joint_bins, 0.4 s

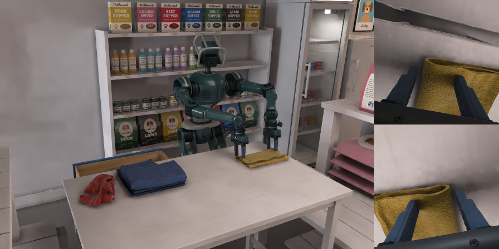R joints 81 15 -85 54 -104 80 -51, 626 -117 933, 14 0 -99, -99 -1 -14, 56. L joints 93 13 -113 55 -80 68 -49, 625 121 932, 15 2 -99, 99 0 15, 55. Torso joints 430. Base. Camera 2064 -1185 1723, -84 43 -33, 45 89 1

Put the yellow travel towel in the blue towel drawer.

124 126 127 123 127 123 125 130 122 125 127 122 127 124 126 127 128 128 128 128
